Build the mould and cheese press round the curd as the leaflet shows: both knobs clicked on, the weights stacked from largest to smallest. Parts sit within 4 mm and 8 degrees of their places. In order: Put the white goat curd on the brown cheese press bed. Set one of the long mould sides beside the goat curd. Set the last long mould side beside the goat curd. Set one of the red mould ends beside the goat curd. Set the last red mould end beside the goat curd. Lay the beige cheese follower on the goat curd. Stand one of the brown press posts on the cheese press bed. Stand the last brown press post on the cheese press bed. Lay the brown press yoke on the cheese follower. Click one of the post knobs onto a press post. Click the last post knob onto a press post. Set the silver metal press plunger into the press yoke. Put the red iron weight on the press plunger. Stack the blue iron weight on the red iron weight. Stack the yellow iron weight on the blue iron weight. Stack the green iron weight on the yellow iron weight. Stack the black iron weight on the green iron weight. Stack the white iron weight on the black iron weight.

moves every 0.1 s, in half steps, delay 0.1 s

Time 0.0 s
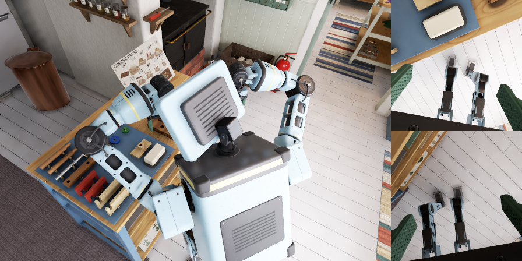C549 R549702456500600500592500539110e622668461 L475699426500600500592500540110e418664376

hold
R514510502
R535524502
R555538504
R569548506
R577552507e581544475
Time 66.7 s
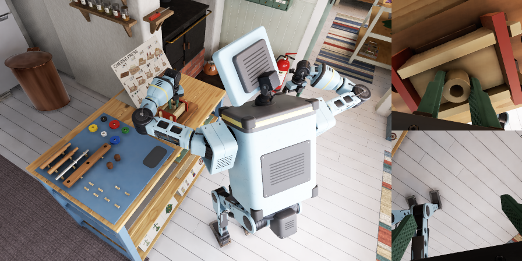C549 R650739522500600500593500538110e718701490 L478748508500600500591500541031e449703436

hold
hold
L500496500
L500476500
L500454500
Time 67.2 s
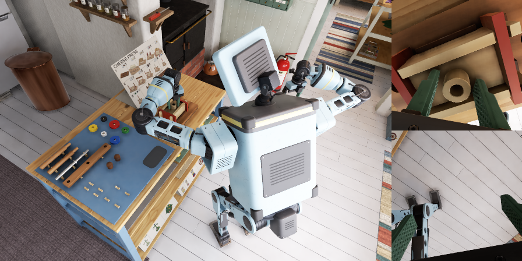C549 R650739522500600500593500538110e718701490 L478746508500600500591500541045e449703436

L500446500
L500450500e503476505
L500470500e503480505
hold
hold
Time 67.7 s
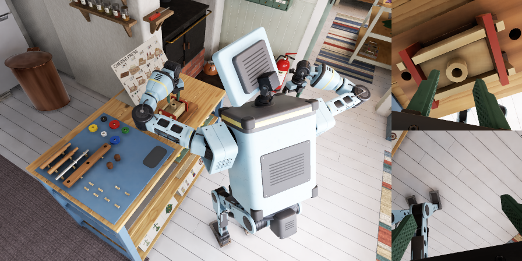C549 R650739522500600500593500538110e717702490 L478736508500600500591500541045e450698437

hold
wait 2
B499502499
B498506496
B496512492
B495519487
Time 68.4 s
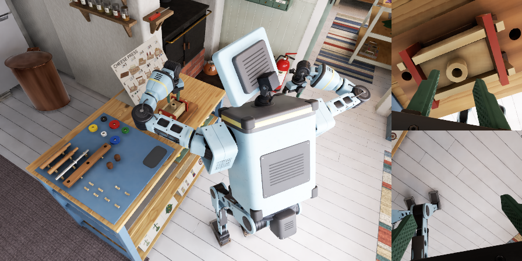C549 R650739520500600500593500537110e716702487 L478736508500600500591500541045e448698437

B493525483
B492529480
B491532478
B490534477
B490535477
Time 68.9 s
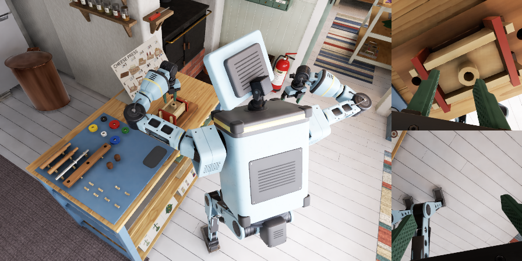C549 R645739506500600500595500530110e709702467 L472736506500600500594500534045e437698438

B491534477
L500500500 B492531478
B492528481
B493524484
B495519487
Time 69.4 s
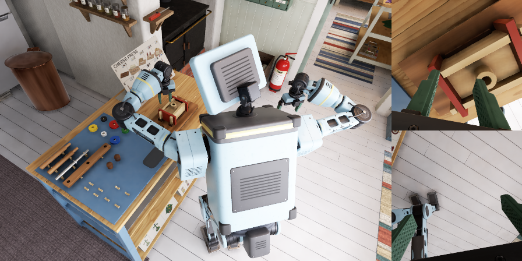C549 R638739491500600500597500522110e699702448 L466736505500600500597500526045e426698440

B496512491
B498506496
hold
hold
hold
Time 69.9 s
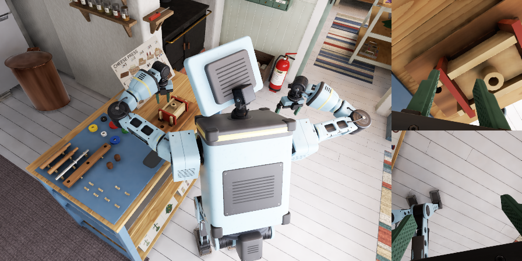C549 R636739487500600500598500520110e697702444 L464736505500600500597500524045e423698440

hold
L492490493
L481482486498502499500
L467488477496504501500
L455500470494506500500
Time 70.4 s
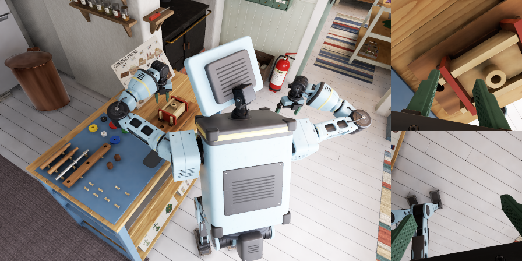C549 R636739487500600500598500520110e696702444 L461734503500600499597500523045e422698438

L438508456494506500500
L425512446491508501500
L418514441489508503500
L415514443489508501500
L416512441491510501500e476502434
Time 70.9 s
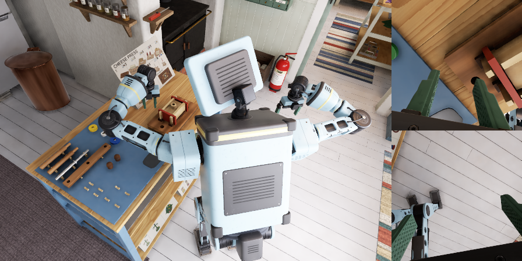C549 R636739487500600500598500520110e696702444 L442737489499600491599503516045e414700422

L416512441491510501500e481500438
L416512441489510503500e485504441
L416514441489510503497e489506446
L416512441489510503500e490506449
L416512441487510502500e493504454
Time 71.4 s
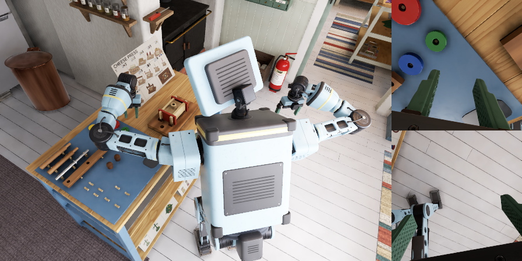C549 R636739487500600500598500520110e696702444 L419740473496598482600505506042e410701406

L414512440485512502500
L414512438484514504500
L416512439482516503500
Re502500501 L416512441482518503500e500492473
L414512440480518504500e501488477
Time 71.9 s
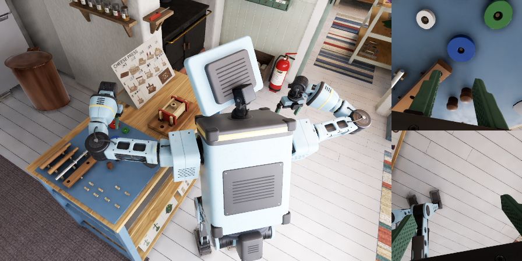C549 R636739487500600500598500520110e696702444 L396744456491595469599507492042e410702396

Re501498498 L412510440480518504500e500492481
L414512440478520504500e500500485
L414512440478522504500e500506487
L414510440477522506500e501508490
L412510440477522506500e500506494
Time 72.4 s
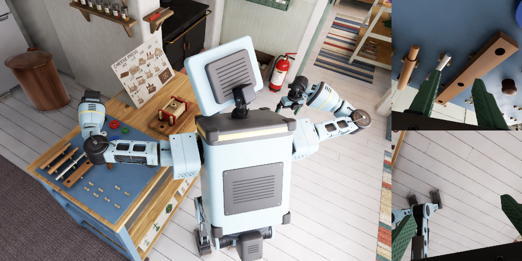C549 R636739487500600500598500520110e697701444 L372747440481587453596506473042e410702392

L413510442477522506500e497506495
L416508445478520504500e501504498
L425508450480518504500e498504499
L436508457484516505500e498504499
L447508467488514505500e498504499
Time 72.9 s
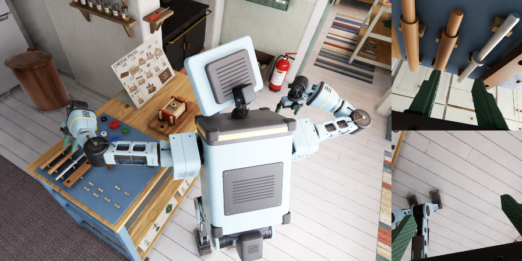C549 R636739487500600500598500520110e696701444 L350749424469575442589501455042e410703392

L460510475491510503500e499502502
L475514486493506502500
L489518495498504501500
L498512501
hold
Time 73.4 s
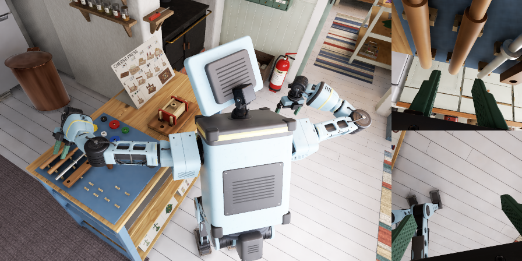C549 R636739487500600500598500520110e696701444 L342753419464571439586500449042e410703392

hold
L500500500
L500504500
L499524502
L501546502499500502500
L501552502
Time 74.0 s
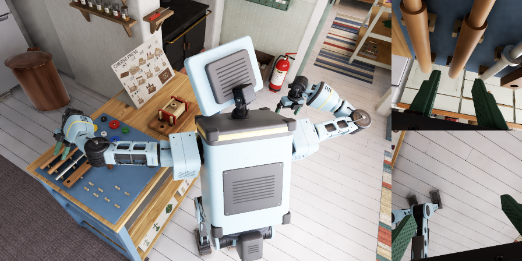C549 R636739487500600500598500520110e696701444 L342756420464571439586500449042e409704393

L500546500
L500528500502500501500
L500512500
L500504500
L500502500
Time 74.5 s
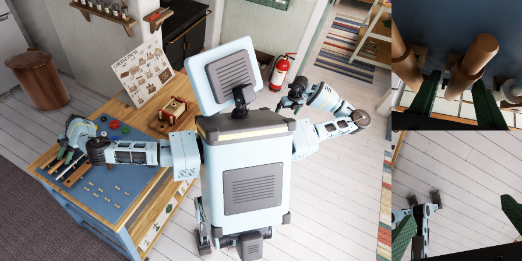C549 R636739487500600500598500520110e696701444 L342765420463571439586501449042e410705395

hold
L500500500500500500469
hold
hold
hold
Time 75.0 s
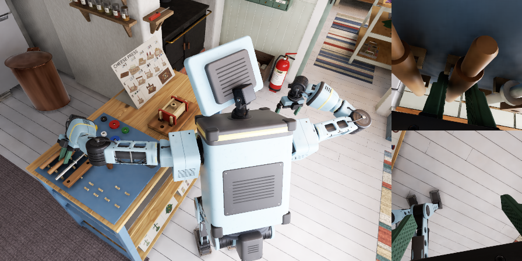C549 R636739487500600500598500520110e696701444 L342765420463571440586501449021e410705395

hold
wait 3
L500476500
L501450502
L510428509503502497500
L524418518505504491500
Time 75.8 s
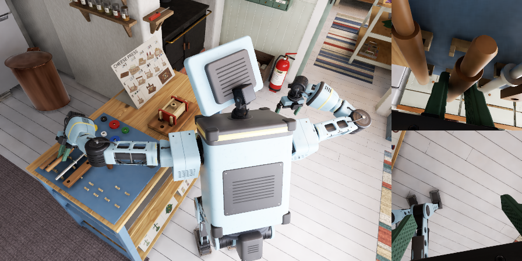C549 R636739487500600500598500520110e696701444 L343755421463572441585501448020e410704392

L543424532509506484500
L559436545515508479500
L571458555518512476500
L579476562519512472500
L581486562519512472500
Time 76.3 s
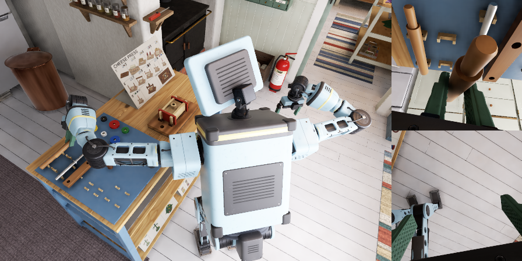C549 R636739487500600500598500520110e696701444 L359741433474585455580493440020e410702389

L583490565519514472500
L583490565521514471500
L583490563521512471500
Re499500502 L583490563520512470500e500486513
L585490564520512470500
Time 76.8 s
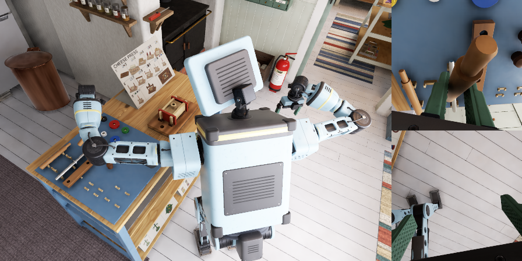C549 R636739487500600500598500520110e696701444 L382737450493596474569486429020e410700392

L586486566521512471500
L586488566521512471500
L588486567521514471500
L590486567520512470500
L592484568519512472500
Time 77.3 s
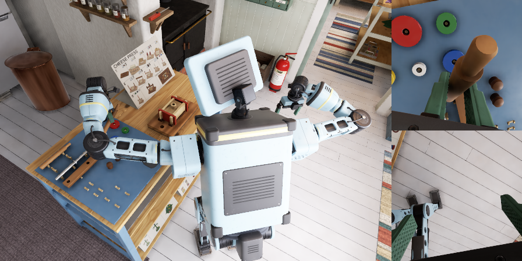C549 R636739487500600500598500520110e696702444 L405733468516598492555484418020e410697398

L594484570518512474500e505484533
L592484568516510476500
L590482567515508477500
L590484567515508479500
L590484567515508479500
